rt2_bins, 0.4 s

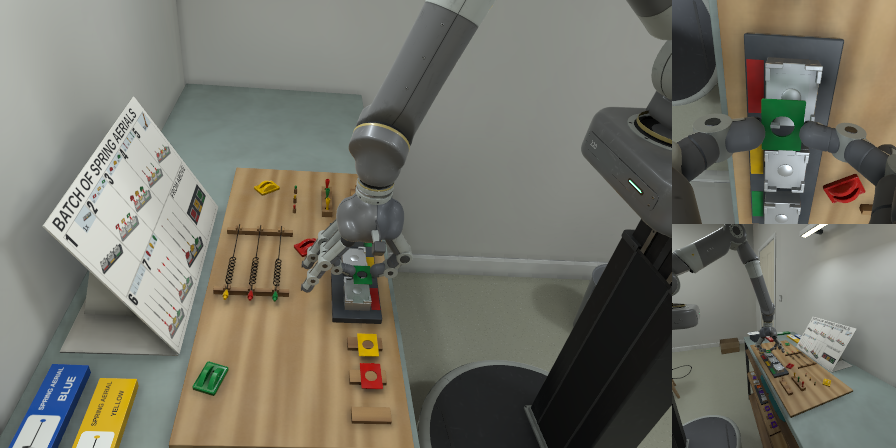R 529 -5 75, 0 0 -100, 100 -6 0, 26, tips 0 -27 158, 30 98 175, 0 22 160, -30 99 175. Base. Camera 686 673 708, -12 -79 -60, -99 9 8

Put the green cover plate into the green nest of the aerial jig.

0 127 54 126 128 128 128 236 128 128 128 128 128 128 128 128 128 128 128 128 128 128 128
